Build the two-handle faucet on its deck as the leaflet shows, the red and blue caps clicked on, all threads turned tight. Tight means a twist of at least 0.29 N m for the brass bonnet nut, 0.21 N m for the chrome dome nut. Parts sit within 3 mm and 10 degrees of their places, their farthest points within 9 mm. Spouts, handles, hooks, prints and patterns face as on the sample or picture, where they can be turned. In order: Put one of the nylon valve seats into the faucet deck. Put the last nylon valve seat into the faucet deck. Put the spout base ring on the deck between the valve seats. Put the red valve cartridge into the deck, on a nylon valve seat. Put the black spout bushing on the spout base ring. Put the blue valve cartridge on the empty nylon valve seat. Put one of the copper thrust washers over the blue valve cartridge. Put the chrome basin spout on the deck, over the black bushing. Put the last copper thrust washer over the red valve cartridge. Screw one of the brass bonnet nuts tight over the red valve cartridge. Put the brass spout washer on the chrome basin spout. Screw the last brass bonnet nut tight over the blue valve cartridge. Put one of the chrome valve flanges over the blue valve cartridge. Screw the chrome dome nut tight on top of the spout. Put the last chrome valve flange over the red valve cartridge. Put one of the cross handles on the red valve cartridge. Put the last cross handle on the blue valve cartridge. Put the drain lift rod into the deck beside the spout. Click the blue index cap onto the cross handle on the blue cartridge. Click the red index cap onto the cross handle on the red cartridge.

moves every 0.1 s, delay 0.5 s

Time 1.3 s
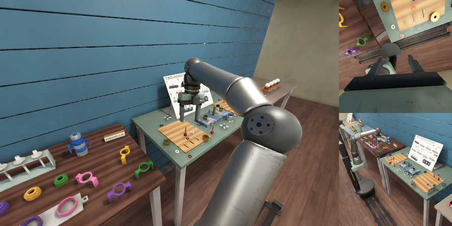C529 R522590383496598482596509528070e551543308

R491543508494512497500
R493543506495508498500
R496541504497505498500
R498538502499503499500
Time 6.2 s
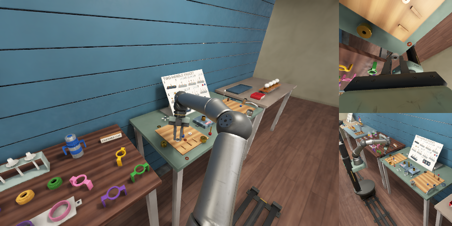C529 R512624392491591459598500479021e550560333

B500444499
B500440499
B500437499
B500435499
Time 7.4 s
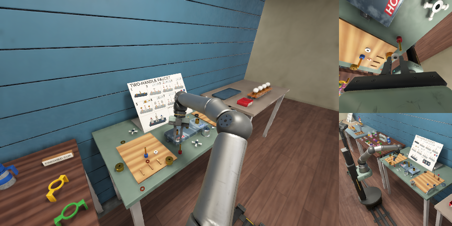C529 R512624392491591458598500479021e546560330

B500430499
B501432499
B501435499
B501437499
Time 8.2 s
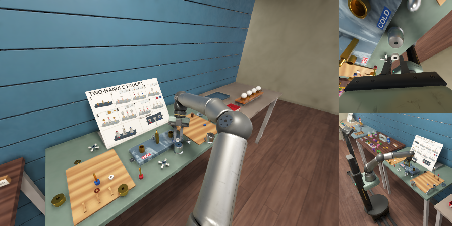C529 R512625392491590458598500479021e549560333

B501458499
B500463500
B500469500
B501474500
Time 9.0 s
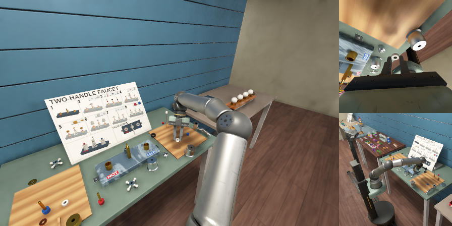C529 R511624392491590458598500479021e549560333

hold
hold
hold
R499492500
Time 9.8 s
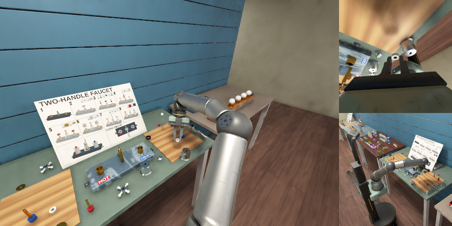C529 R512624392491591458598500479021e549560333

R453489480
R450496479
R450497478e480490498
R450498479e479491499
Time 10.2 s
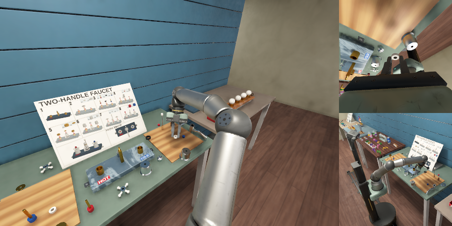C529 R505614389491591459598500479021e546556330

R450499479500499500500e479494501
R450499479e479497502
R450498478e478498503
R450498479e477498503
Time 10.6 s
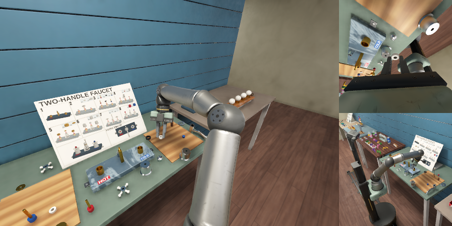C529 R483611380492591458598500480021e538551329

R450499479
R450499479
R450499479500500501500
R451501479
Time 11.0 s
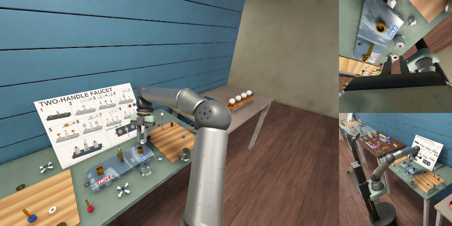C529 R461610371492591458598499481021e528549330

R452504479
R458515482
R466527486
R478534491
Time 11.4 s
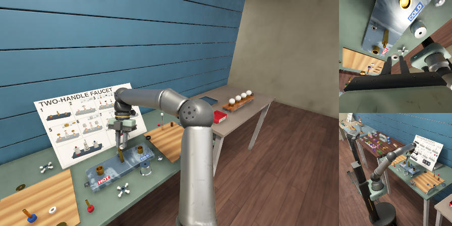C529 R439610362492591458598500481021e517550333

R489536495e491509508
R497528499
R499518500
hold
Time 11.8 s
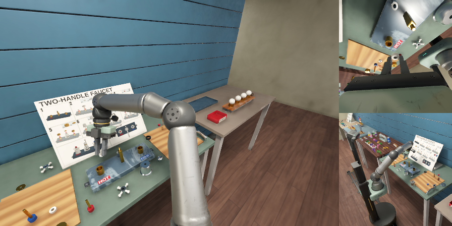C529 R421616354492591458598500481021e505554337

R500502500
R501500500
hold
R500500500
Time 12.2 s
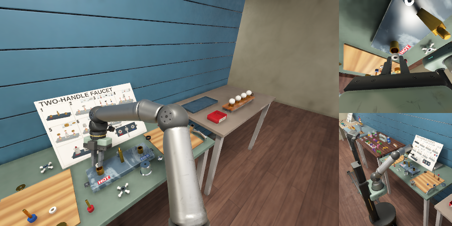C529 R418629353492590458598500481021e503557340

R499505500500500501500
R499509500500500502500
R500510500
R500509500
R500506500
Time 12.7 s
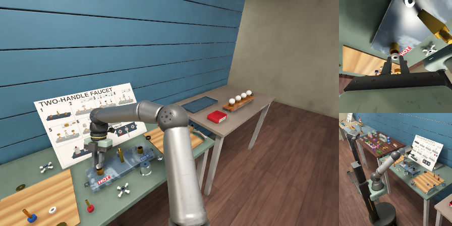C529 R418629352492591458598500481021e503557340

hold
hold
R500502500
R500500500501500501510
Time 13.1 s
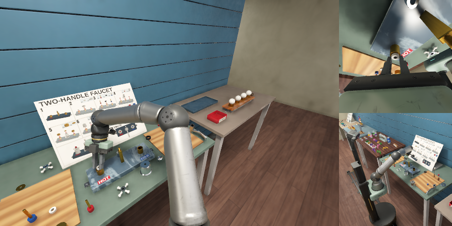C529 R417633352490590458598502481021e504559341

hold
R500500500500500500500
hold
hold
hold
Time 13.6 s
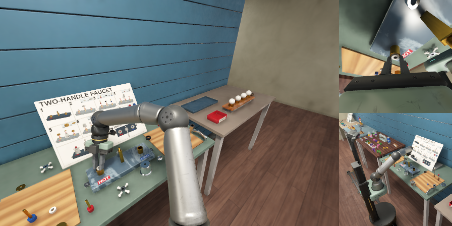C529 R417633352490590459598502481023e504558341

R500493500
R498485497
R489480486
R480481475500500500503
R474492468500500499500
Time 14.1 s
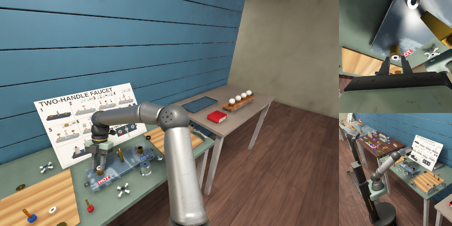C529 R417633353490590459598502480031e504558341

R471505463
R469513462
R470514462
R470516462500500499500e472504494
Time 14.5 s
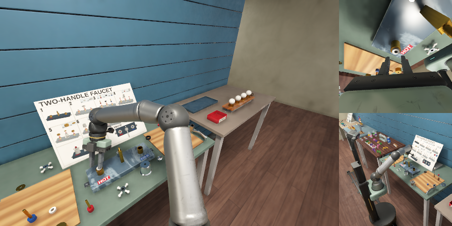C529 R414626348490590459598502481031e502556338

R471517463
R474517468e476512502
R480516475e482515506
R487514484
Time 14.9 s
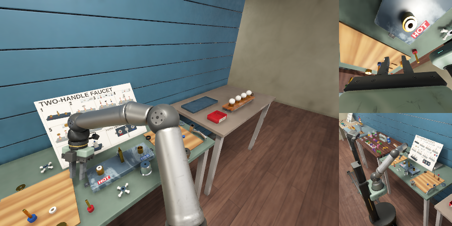C529 R401628333491591459598501481034e491556336

R494510492
R498506498
hold
hold
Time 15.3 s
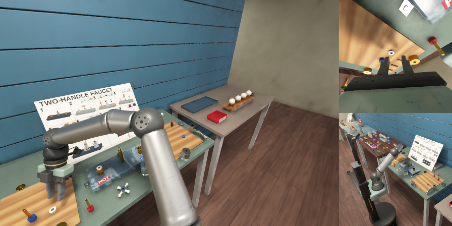C529 R389636318492591459598500481034e481561336

hold
R500506500
R499512500
R499513500
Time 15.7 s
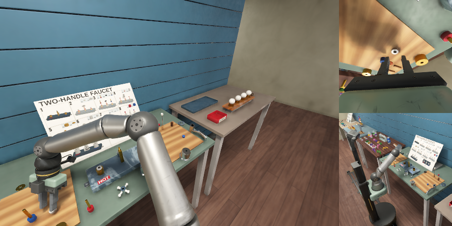C529 R387639314492591459598500481034e479562336

R500510500
hold
R500502500
R500501500500499500466
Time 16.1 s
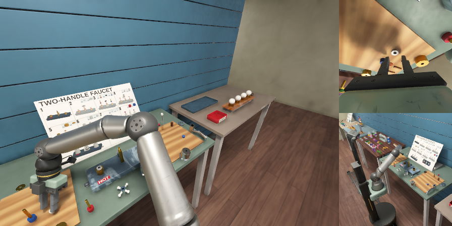C529 R387642314492591459598500481034e478563337

hold
hold
hold
hold
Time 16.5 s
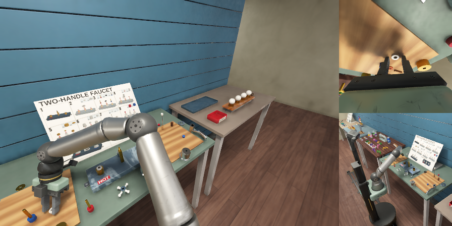C529 R387645314491591459598500481034e478564338

hold
R501491501
R503481503
R510471510
R518465519
R528468528
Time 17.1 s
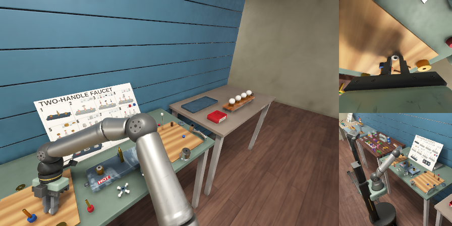C529 R387645314492591458598500482021e478564338

R533475532
R536480535
R537483537
R537484537
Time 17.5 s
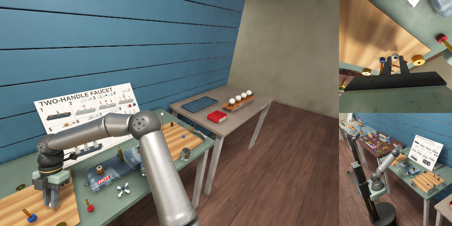C529 R391633319492591459598501481021e484559336

R537485537
R537485537
R537485537
R537485537e520497499
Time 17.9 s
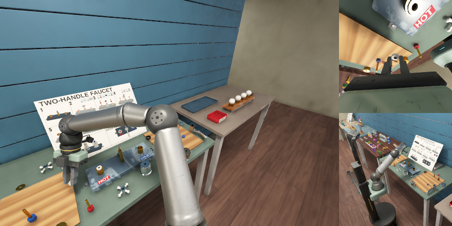C529 R406624334491591459598501481021e498555337

R537484537
R537484536
R537485537
R536485537
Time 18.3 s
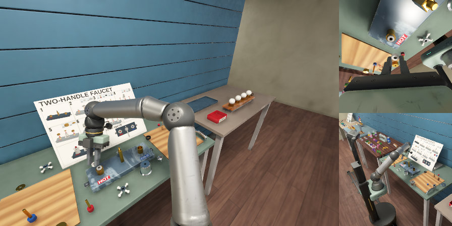C529 R423617350491591458598501481021e510554337

R537487537
R536495536
R533506533
R524523525
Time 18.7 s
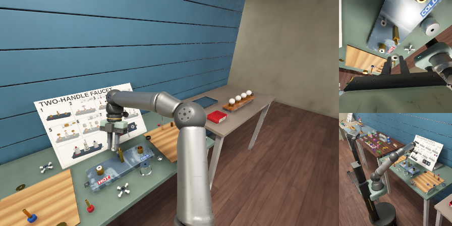C529 R439610367491591458598501481021e518555338

R515537515
R507542507
R502539502
R499528500
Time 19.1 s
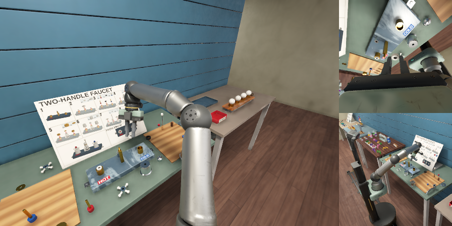C529 R455608382492590458598501481021e523559341

R499518499
R500508500
hold
hold
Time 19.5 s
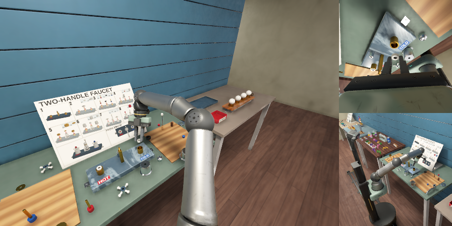C529 R459624386492591458598500482020e526565346

hold
R499505500499500502500
R499509500498500503500e502504502
R500511500498500502500
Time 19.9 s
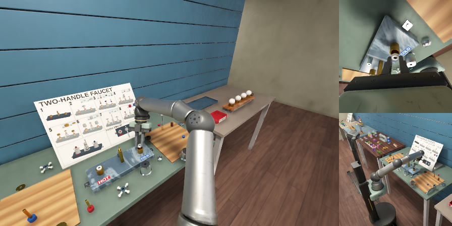C529 R459629386492591458598500482020e527566347

R500509499
hold
hold
R500502500
R500500500500500500511
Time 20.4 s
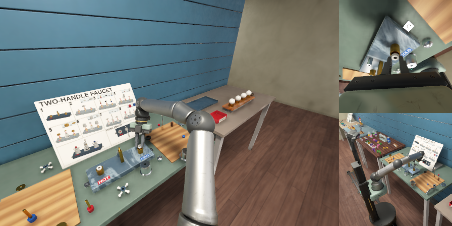C529 R459632386489590457598503482020e528568347

hold
hold
hold
hold
hold
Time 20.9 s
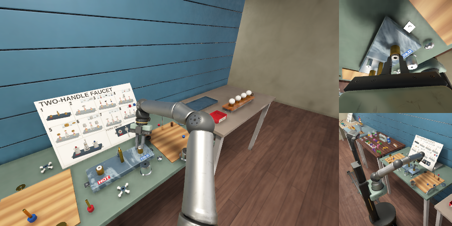C529 R459633386490589456598503482020e528568348

R504494505
R509487510
R515477516
R521469523
R525466528501500500500
R527468530502500499500
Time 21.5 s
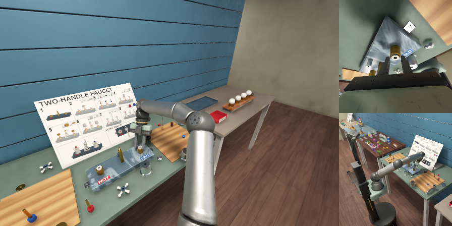C529 R459632386489589456598503482031e528568347

R530475534505501498500
R533485538509502496538
R535496540513502494500
R535506542516503494500
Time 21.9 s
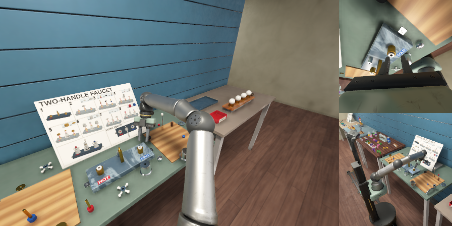C529 R467621395489589457598503482031e527568348

R536513543518504493500
R537516543519504493500
R535516543520503493500
R536516544520503494500e511497496
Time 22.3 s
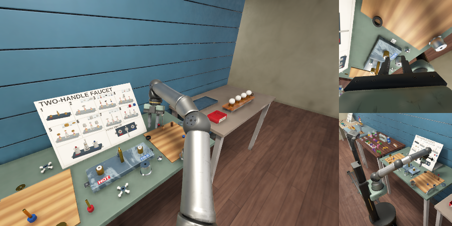C529 R481612410492594466598501479052e524570350

R536516544520504494500
R535516543520504494500
R532518543519503495500
R530520542517503496500
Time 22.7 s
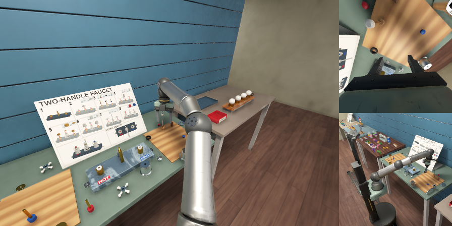C529 R496617428500600492597497474069e528571349

R525523540514502497500e510522510
R520526537511502498500
R515528533507501499500
R510526528505500499500
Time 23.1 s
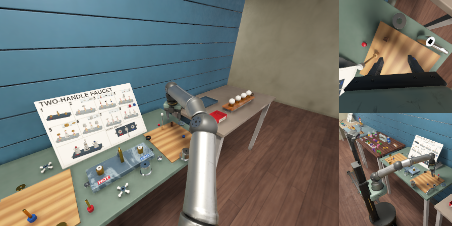C529 R512624447510598520595497468069e533572349

R505521520
R502513512
R500506506
hold
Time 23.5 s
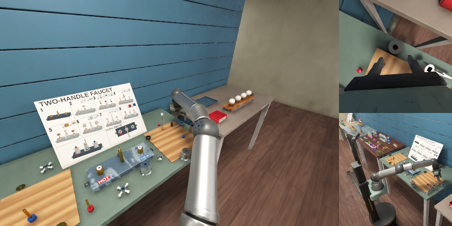C529 R523634463515592536593499464069e534583355

hold
hold
R500504500
R500508500
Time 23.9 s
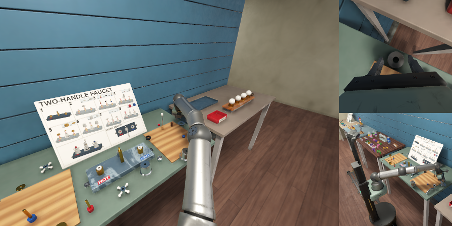C529 R525641471515591539593500464069e530591359

R500512500
R500512500
R500510500
R500508500
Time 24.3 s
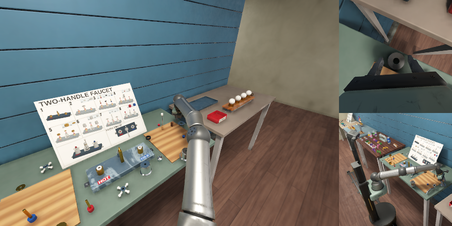C529 R525642471515591539593500464069e530591359

hold
hold
R500500500500500500460
R500500500500500500460
